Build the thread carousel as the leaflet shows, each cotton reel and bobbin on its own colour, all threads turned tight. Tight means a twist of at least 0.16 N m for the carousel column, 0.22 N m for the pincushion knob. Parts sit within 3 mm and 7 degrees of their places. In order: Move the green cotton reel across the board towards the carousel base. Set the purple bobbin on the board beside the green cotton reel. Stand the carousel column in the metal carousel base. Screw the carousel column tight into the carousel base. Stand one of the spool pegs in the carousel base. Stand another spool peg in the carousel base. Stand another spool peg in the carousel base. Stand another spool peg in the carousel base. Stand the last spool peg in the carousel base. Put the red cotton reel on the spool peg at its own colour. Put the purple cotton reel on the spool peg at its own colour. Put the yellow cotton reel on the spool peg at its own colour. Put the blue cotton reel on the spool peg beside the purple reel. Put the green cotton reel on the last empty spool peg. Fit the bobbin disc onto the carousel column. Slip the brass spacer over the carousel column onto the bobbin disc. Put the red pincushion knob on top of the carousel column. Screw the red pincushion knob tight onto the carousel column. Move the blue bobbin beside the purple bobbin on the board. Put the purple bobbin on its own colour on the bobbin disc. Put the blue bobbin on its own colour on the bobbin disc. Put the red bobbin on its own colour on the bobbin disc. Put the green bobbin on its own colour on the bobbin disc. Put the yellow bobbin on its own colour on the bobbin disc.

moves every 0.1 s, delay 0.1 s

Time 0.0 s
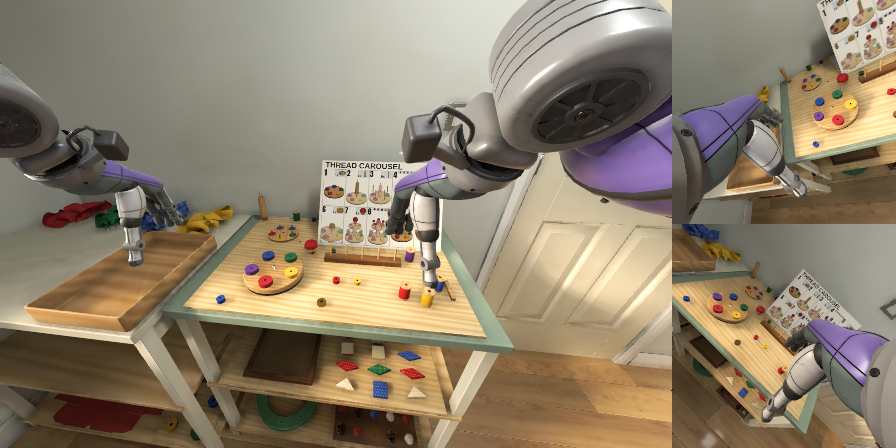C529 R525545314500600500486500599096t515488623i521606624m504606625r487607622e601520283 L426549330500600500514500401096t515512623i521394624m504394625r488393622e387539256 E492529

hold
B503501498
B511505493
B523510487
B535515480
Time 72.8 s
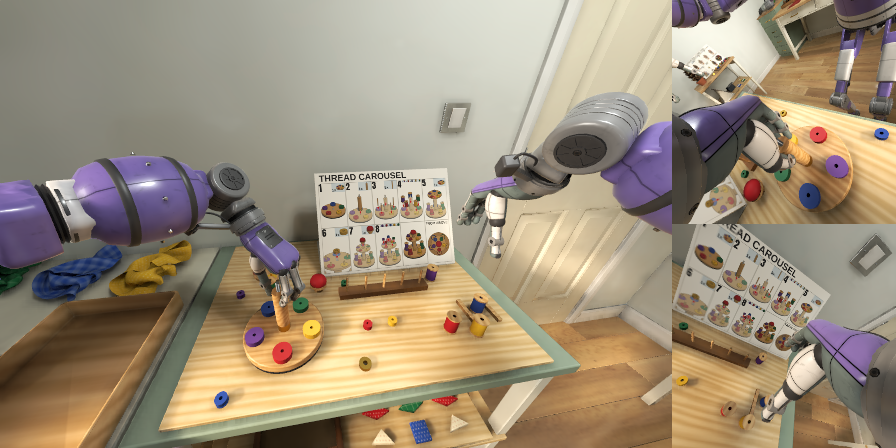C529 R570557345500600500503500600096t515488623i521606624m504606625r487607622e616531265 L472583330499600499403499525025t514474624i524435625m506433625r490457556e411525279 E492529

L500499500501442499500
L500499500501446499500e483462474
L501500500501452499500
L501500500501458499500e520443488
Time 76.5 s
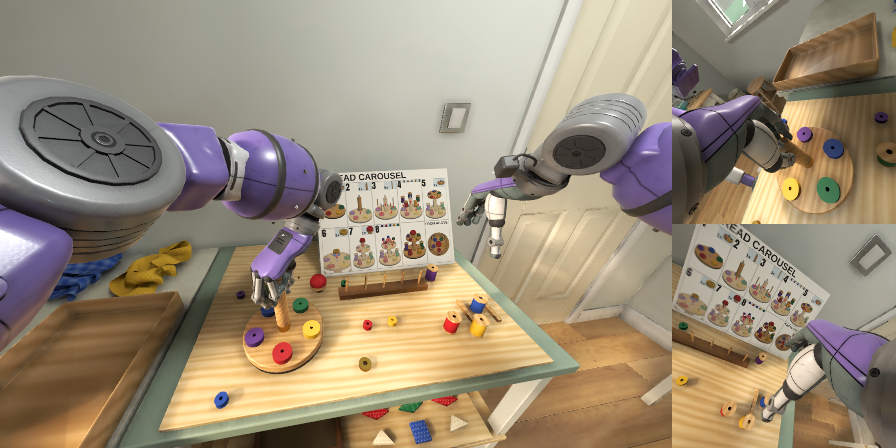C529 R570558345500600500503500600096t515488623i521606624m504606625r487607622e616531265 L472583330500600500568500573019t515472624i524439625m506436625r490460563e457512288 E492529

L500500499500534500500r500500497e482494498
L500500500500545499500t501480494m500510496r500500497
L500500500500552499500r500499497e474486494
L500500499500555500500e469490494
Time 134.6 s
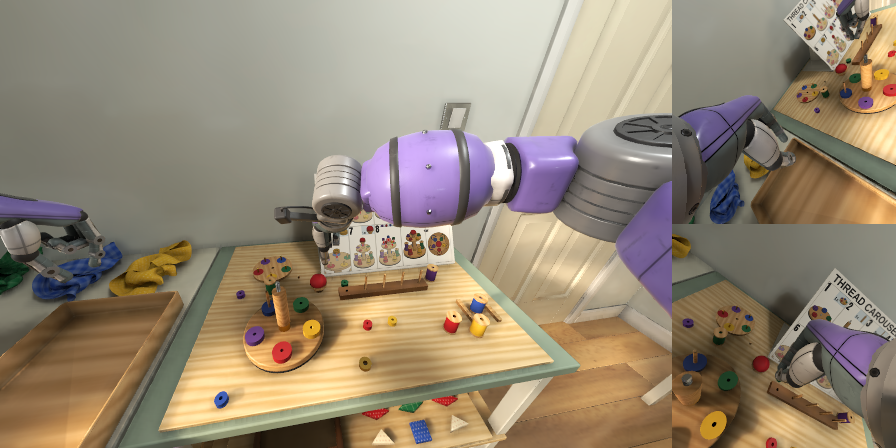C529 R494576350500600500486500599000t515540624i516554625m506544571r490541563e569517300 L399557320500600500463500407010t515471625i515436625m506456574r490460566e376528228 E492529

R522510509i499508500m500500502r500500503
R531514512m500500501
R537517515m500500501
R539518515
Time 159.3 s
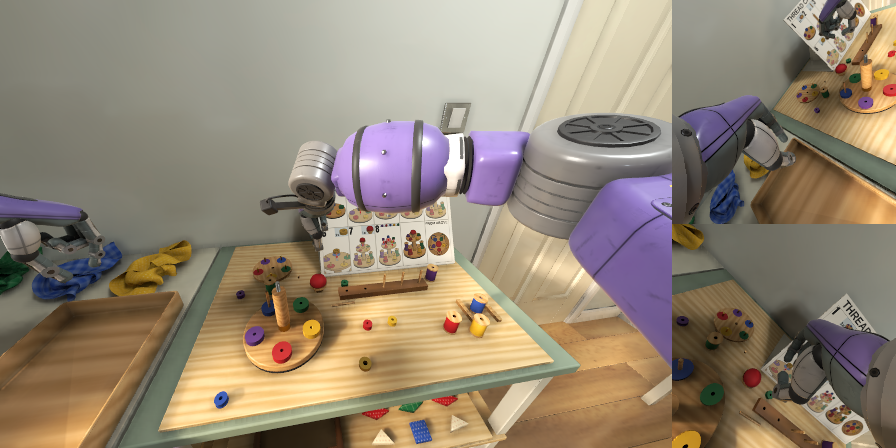C529 R491573359515599504472500596008t517530606i518563607m506543574r490541566e560516302 L399557320500600500463500407010t515471625i515436625m506456574r490460566e376528228 E492529

R523510489501497497500t500501500i500499500m500501500
R519514486500497497500t501509497i501493497m500500498r500500498
R515518486501497496500t500501500i500501500m500499500r500501500
R511522488501497496500t500499501
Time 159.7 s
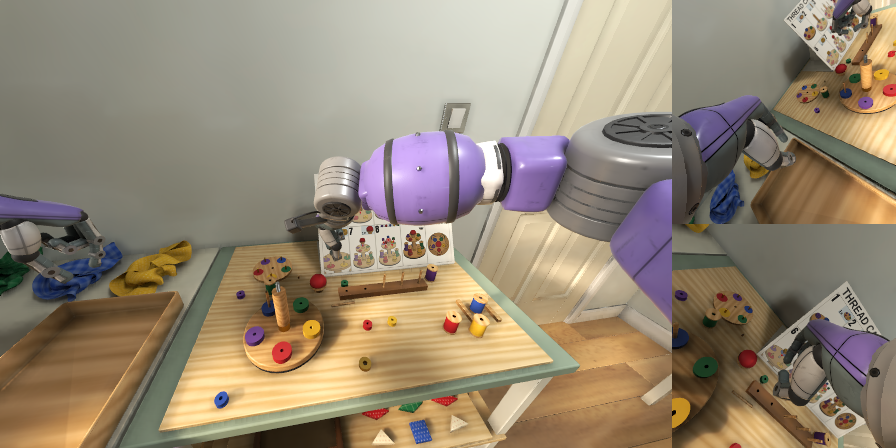C529 R499578355519598506468500595002t518534604i519558605m506544573r490540565e567516301 L399557320500600500463500407010t515471625i515436625m506456574r490460566e376528228 E492529

R508524490501497497500r500500501
R505527492501497497500
R502527495501496497500
R501528497501496497500
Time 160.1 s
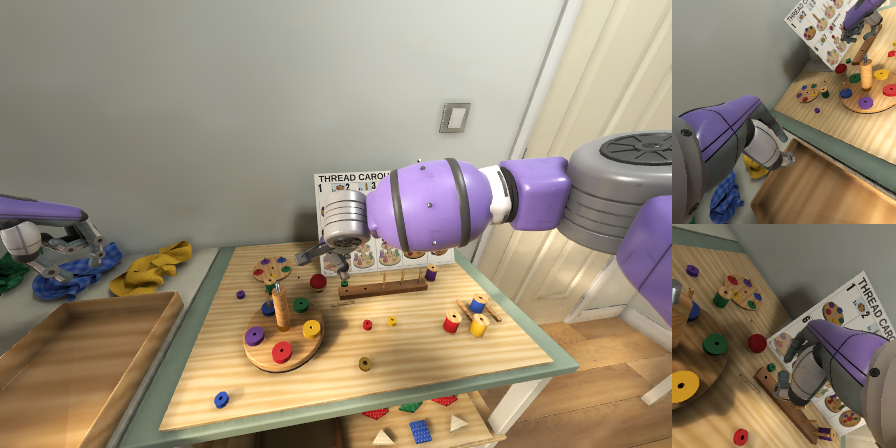C529 R502588351523597509464500593007t517531606i518563607m506543574r490540566e570520301 L399557320500600500463500407010t515471625i515436625m506456574r490460566e376528228 E492529

R501528498501497497500
R500528499501497496500
R500525500501497497500
R500520500502497497500
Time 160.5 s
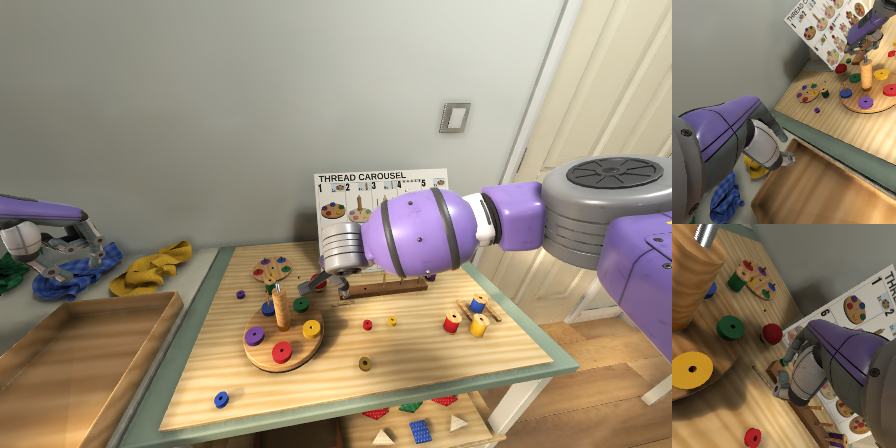C529 R503601350528595512459500591007t517531606i518563607m506543574r490540566e568527303 L399557320500600500463500407010t515471625i515436625m506456574r490460566e376528228 E492529

R500515499502497497500
R499510499
R499506500500499499500
R500503500500499499500
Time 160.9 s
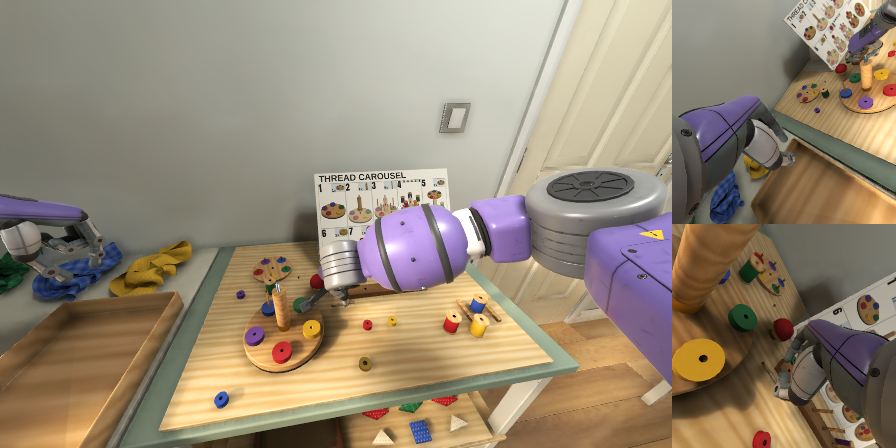C529 R502606350530594515456500590007t517531606i518563607m506543574r490540566e566529303 L399557320500600500463500407010t515471625i515436625m506456574r490460566e376528228 E492529

hold
hold
hold
R500503500
R500507500
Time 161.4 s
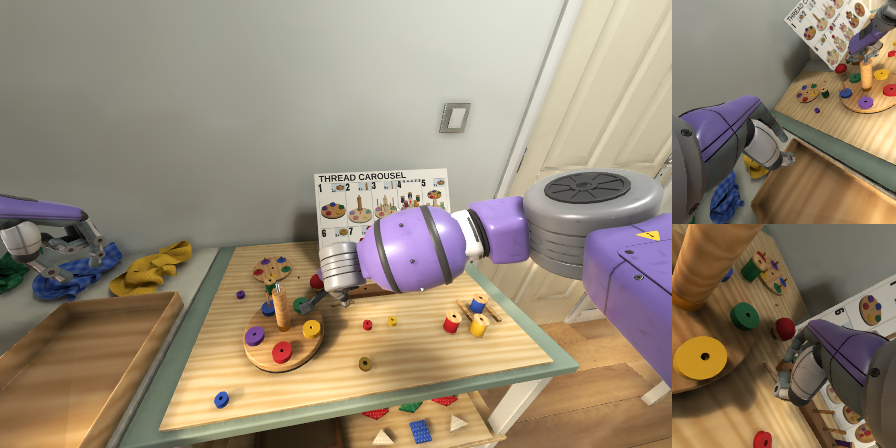C529 R502606350531594515456500590007t517531606i518563607m506543574r490540566e566530303 L399557320500600500463500407010t515471625i515436625m506456574r490460566e376528228 E492529

R501513500501500500500e497504501
R501515500
R500515500
R500512500
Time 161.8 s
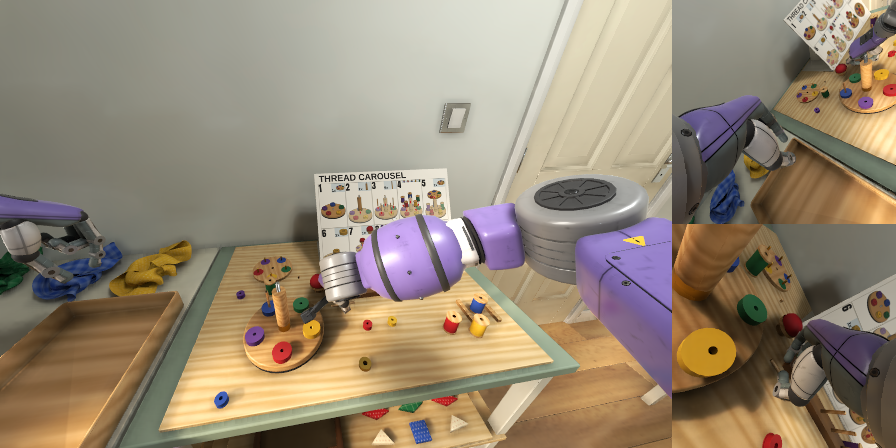C529 R503612350531594516456500590007t517531606i518563607m506543574r490540566e565532304 L399557320500600500463500407010t515471625i515436625m506456574r490460566e376528228 E492529

R500508500
R500504500
hold
R500502500i500500501
hold
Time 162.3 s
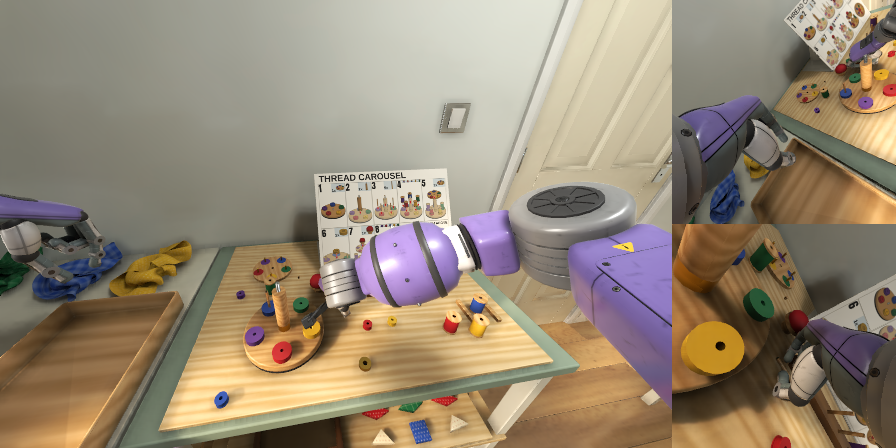C529 R503614351531594516456499590007t517531606i518562607m506543574r490540566e564533304 L399557320500600500463500407010t515471625i515436625m506456574r490460566e376528228 E492529

hold
Rt500503500i500498501
Rt500505500i500496501
hold
Rt500503500i500495500
Ri500495500
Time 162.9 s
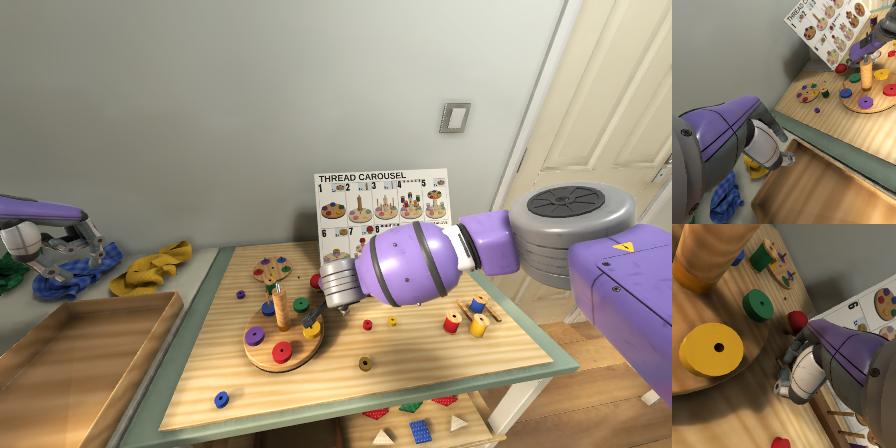C529 R503614351531594516456499590001t517535606i518559607m506543574r490540566e564533304 L399557320500600500463500407010t515471625i515436625m506456574r490460566e376528228 E492529

Rt500501500
Rt500502500i500496501
Ri500496501
Rt500503500
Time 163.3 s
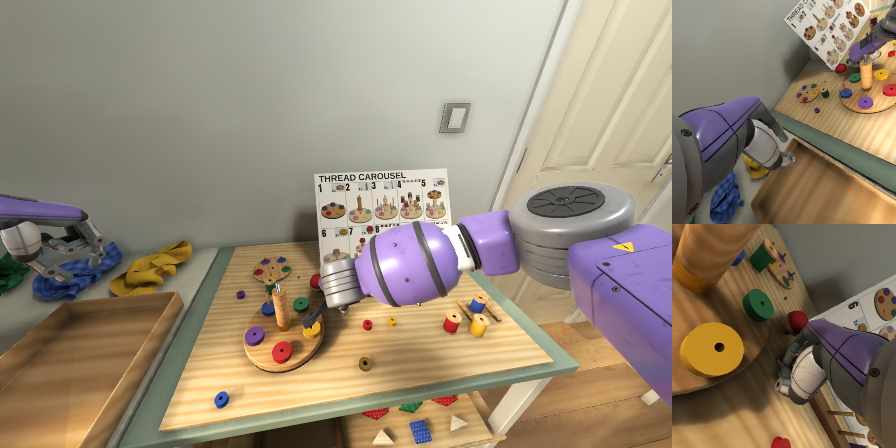C529 R503613351531594516456499590000t517537606i519554607m506543574r490540566e564533304 L399557320500600500463500407010t515471625i515436625m506456574r490460566e376528228 E492529

Rt500500499i500499499
Rt501503498i501497498m500500498r500500497
Rm500500497
Ri501496499m500500497r500500497
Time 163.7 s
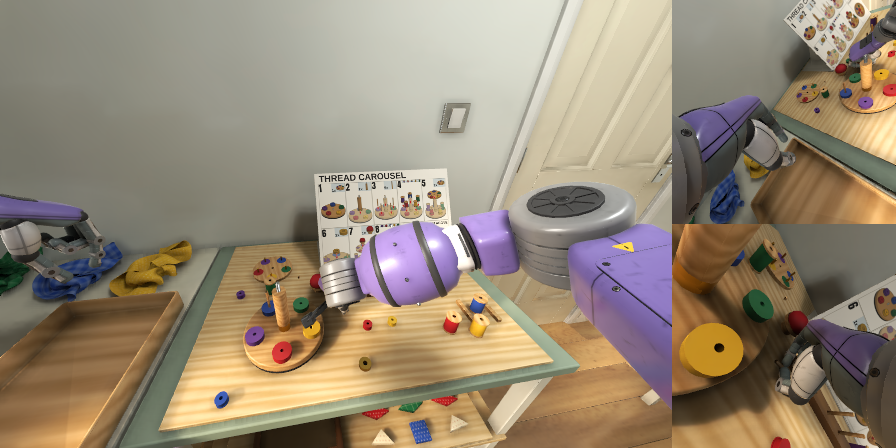C529 R503614351531594516456499590000t518537606i519554607m506543573r490540564e564533304 L399557320500600500463500407010t515471625i515436625m506456574r490460566e376528228 E492529

R501503496499501499500t500504498m500500497r500500497
R501504493499503500500m500500497
R501504489498506503500m500500497r500500497
R503504487496508506500
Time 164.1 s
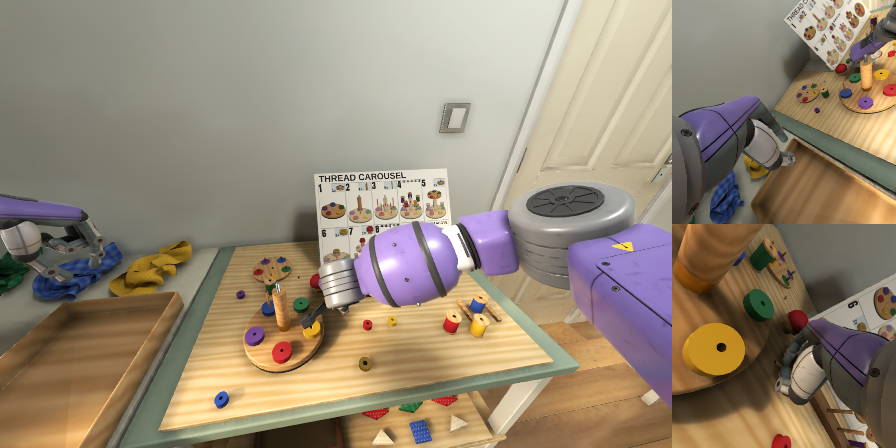C529 R503613349530594515458499591000t517537606i519554607m506543569r490540561e565534304 L399557320500600500463500407010t515471625i515436625m506456574r490460566e376528228 E492529

R504504486494508510500m500500497r500501498
R504504485494508514500
R504504486494509516500
R504504487495508514500m500501499r500501499
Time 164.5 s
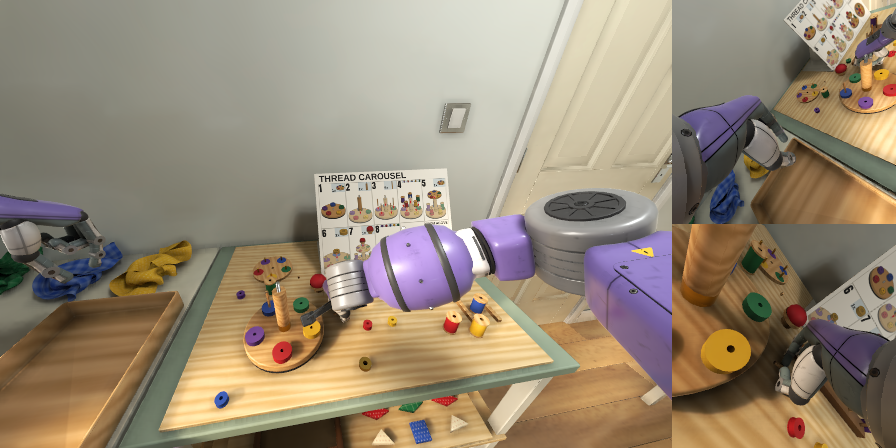C529 R503614344516599506470499595000t517537606i520554608m507543565r490541558e572536302 L399557320500600500463500407010t515471625i515436625m506456574r490460566e376528228 E492529

R503504489496506511500
R502505492497505508500
R501504495498503505500
hold
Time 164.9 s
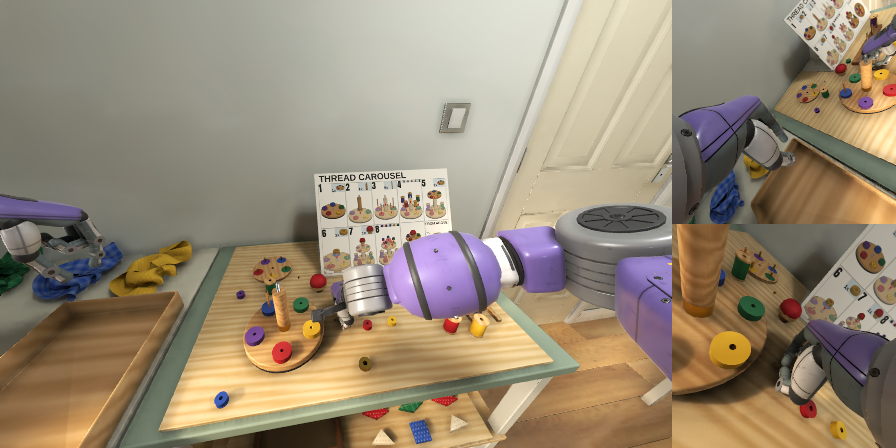C529 R503614340501600501478500598000t517538606i520554608m506544565r490542558e578538300 L399557320500600500463500407010t515471625i515436625m506456574r490460566e376528228 E492529

hold
hold
Rt501502499i500498499
Rt500499500i500499500
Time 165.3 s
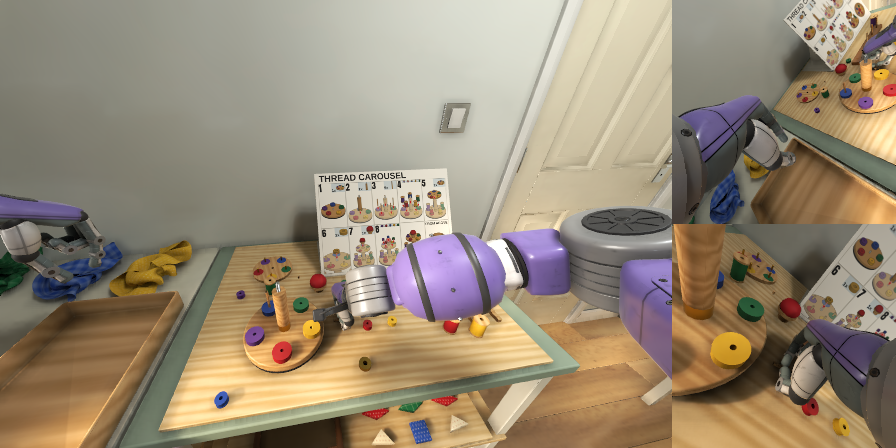C529 R503614340500600500478500598000t517538606i519554607m506544565r490542558e578538300 L399557320500600500463500407010t515471625i515436625m506456574r490460566e376528228 E492529

Ri500501500
Rt500498500i500502500
Rt500497500i500503500
Rt500497500i500504501
